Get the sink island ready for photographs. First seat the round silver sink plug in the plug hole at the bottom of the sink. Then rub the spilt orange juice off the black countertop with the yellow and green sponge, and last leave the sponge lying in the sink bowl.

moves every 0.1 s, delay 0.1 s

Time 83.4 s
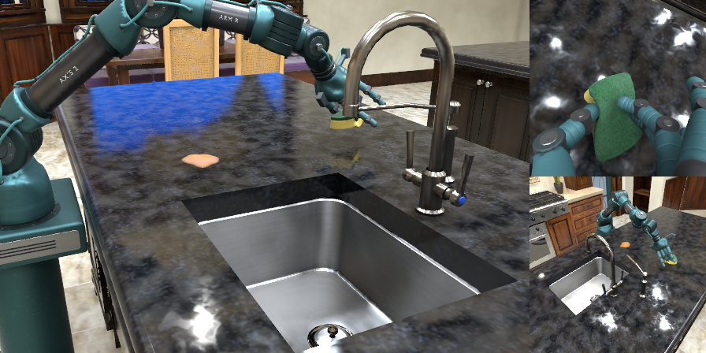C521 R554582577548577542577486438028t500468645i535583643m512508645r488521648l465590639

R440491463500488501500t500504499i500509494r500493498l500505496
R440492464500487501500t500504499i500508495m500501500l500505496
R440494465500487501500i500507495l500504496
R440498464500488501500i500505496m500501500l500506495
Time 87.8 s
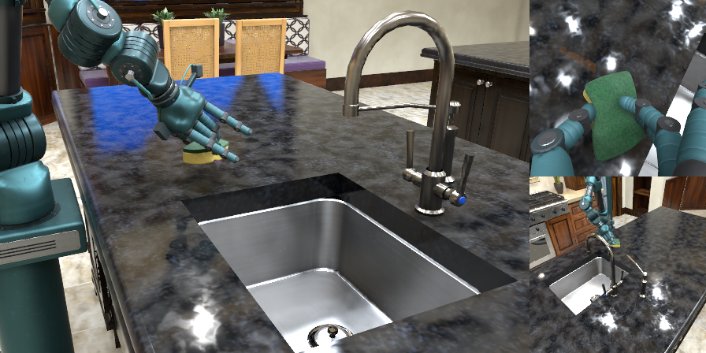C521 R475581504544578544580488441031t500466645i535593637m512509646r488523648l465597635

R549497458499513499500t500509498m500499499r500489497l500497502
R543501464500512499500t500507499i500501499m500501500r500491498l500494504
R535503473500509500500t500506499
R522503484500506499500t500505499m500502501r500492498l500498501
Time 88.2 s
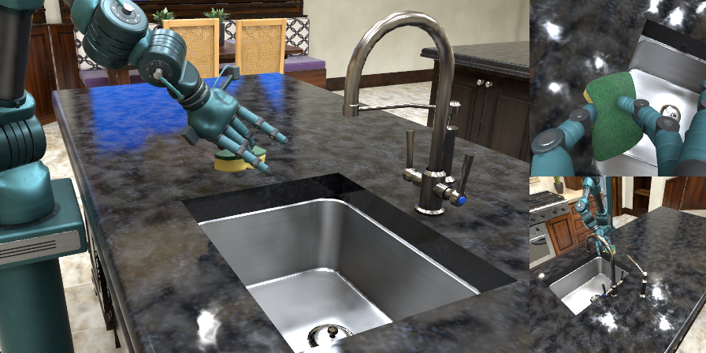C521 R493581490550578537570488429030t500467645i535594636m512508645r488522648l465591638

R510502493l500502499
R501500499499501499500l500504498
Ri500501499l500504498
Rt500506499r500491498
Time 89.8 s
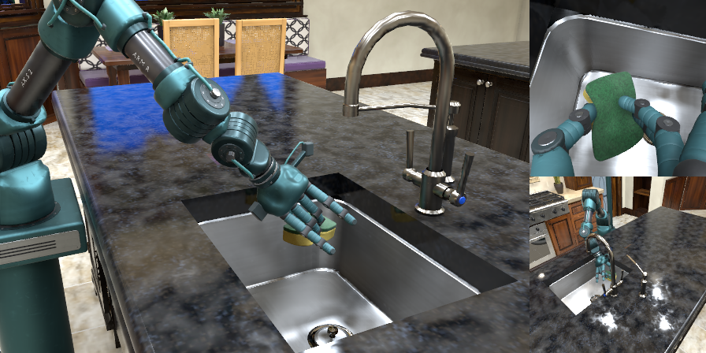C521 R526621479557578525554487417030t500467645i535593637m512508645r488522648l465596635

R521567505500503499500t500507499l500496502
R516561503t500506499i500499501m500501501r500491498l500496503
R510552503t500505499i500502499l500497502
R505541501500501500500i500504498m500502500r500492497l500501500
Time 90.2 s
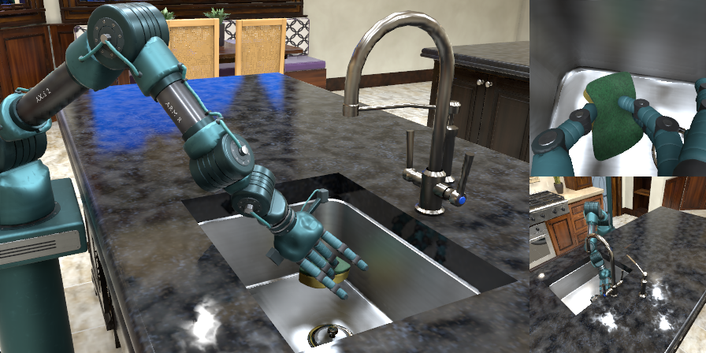C521 R533642481558578524552487416030t500467645i535590639m512508646r488522649l465592637

R502530501i500504497l500502498
R501516500i500504497r500492498l500504497
Ri500506495l500504497
R499503500t500509499i500506495m500499500r500489498l500502499
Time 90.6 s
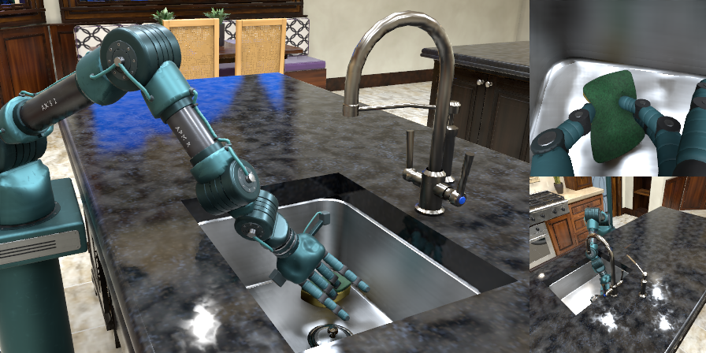C521 R534652481559577524551487415031t500466645i535592638m512509645r488523648l465594636

Rt500512498i500503498m500496499r500486496l500495503
Ri500498501
Rt500511498i500499501m500498500r500488497l500496503
Rt500501499i500501499m500512502r500500499l500503498
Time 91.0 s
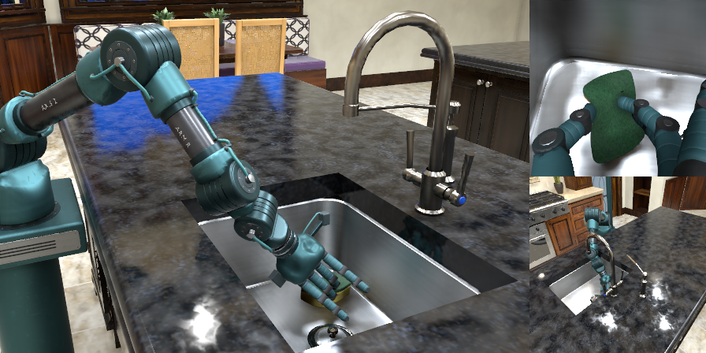C521 R534652481559577524551487415028t500468645i535593637m512507645r488521648l465591638

R500501500t500488500i500507494m500530503r500518500l500509494
R500500500t500481500i500505496m500536503r500527499l500510492
Rt500481499i500506495m500536501r500525498
R500499500t500483498i500504496m500534497r500518497
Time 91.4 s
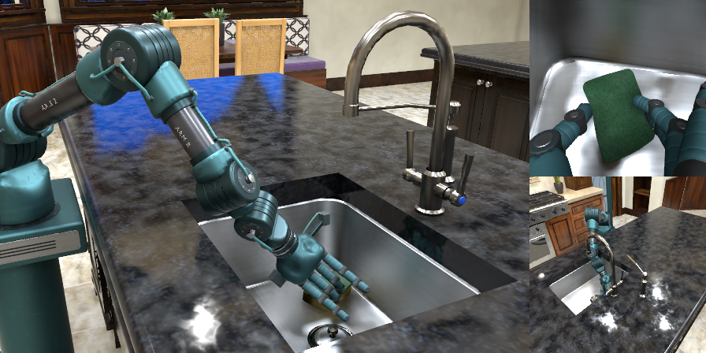C521 R534652481559578524551487415060t500458645i535596635m512531648r488541648l465599632

Rt500491499i500504497m500526495r500512497l500502498
R500498500t500497500i500504496m500509498r500503499
R500498500i500507494m500497501r500497501
R500498500i500504496m500492502
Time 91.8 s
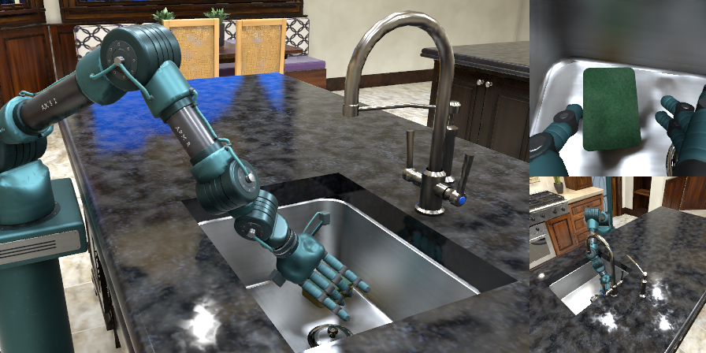C521 R534652481558578524551487415089t500448644i535598633m512557645r488554645l465602629

R500496500i500504496m500493501r500496501
R500488500i500502498
R500476499m500498500
R499462498
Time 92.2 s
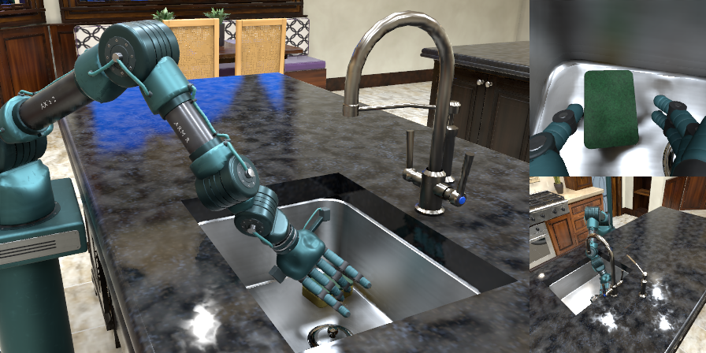C521 R534647481558578524551487415084t500448644i535602629m512550646r488550646l465602629

R498450497500499500500
R495440495
R493434494499498501500
R491431496
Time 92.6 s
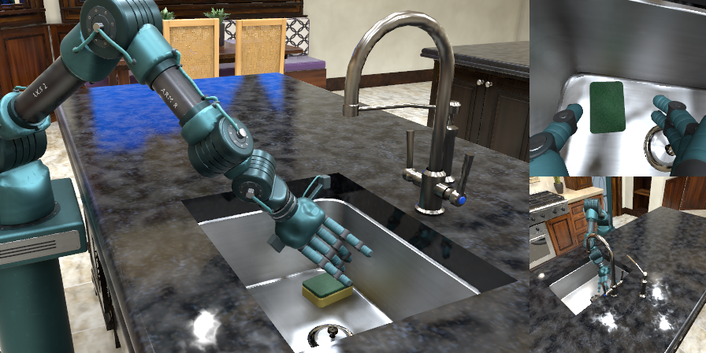C521 R532625479558578524552487416084t500448644i535603629m512550646r488550646l465602629

R489432501
R485434508
R482435516501499500500
R479438523
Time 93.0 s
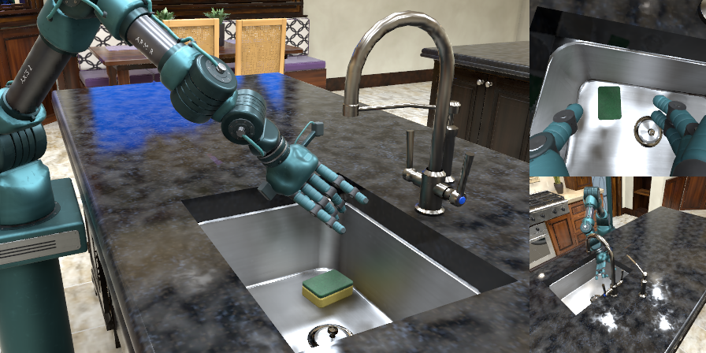C521 R527602481558578524553487416084t500448644i535603629m512550646r488550646l465602629

R478442526500499500500
R479445525500498500500
R483453520
R488462513
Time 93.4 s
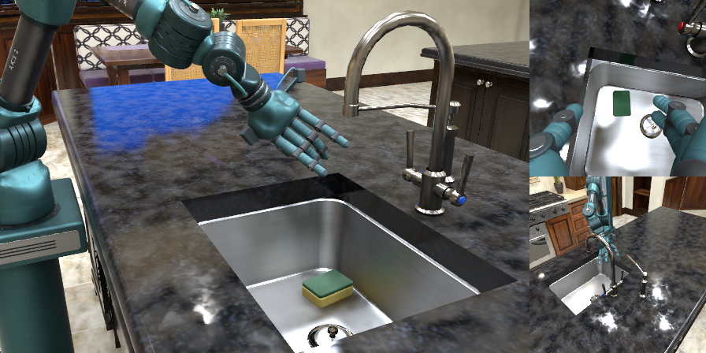C521 R519579490558578525554486417084t500448644i535603629m512550646r488550646l465602629

R492473509
R497486504
hold
hold
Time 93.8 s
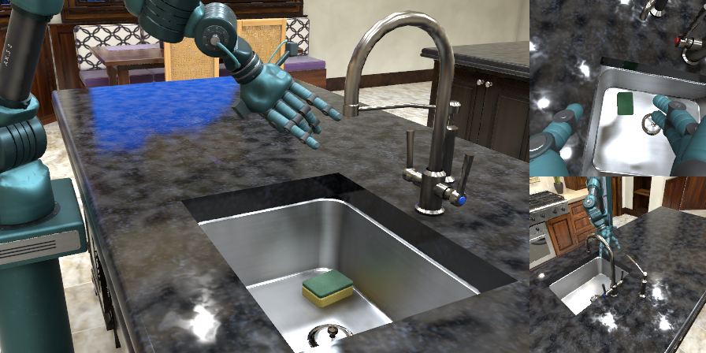C521 R516570493557578526555487417084t500448644i535603629m512550646r488550646l465602629

R500500500
hold
hold
hold
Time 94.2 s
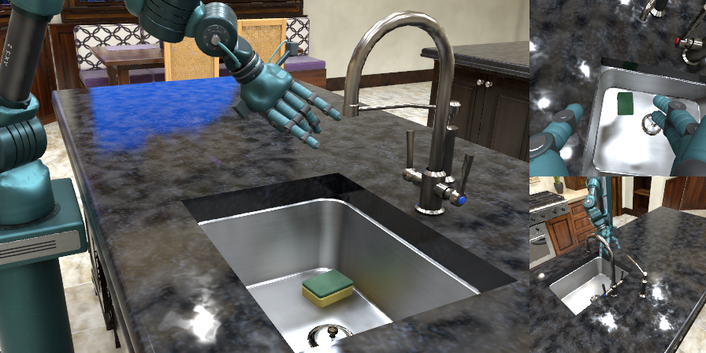C521 R516570493557578526555487417084t500448644i535603629m512550646r488550646l465602629

hold
hold
hold
hold
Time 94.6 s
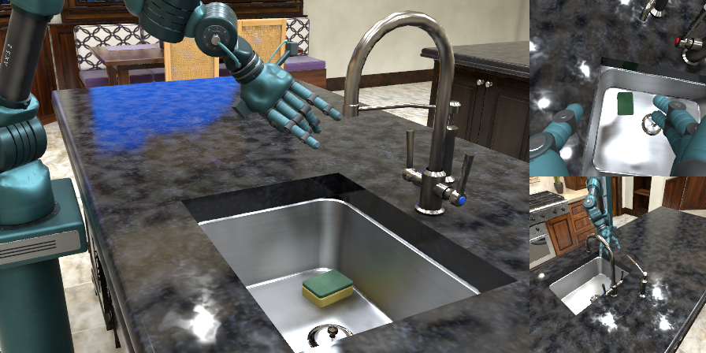C521 R516570493557578526555487417084t500448644i535603629m512550646r488550646l465602629

hold
hold
hold
hold
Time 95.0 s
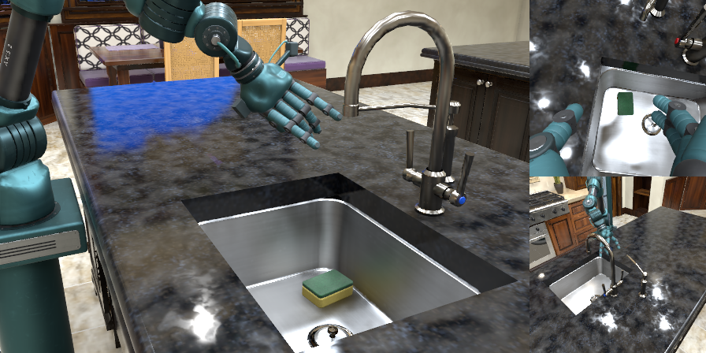C521 R516570493557578526555487417084t500448644i535603629m512550646r488550646l465602629

hold
hold
hold
hold
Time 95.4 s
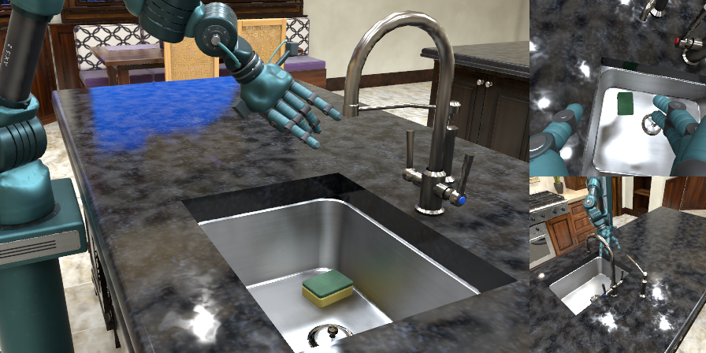C521 R516570493557578526555487417084t500448644i535603629m512550646r488550646l465602629

done
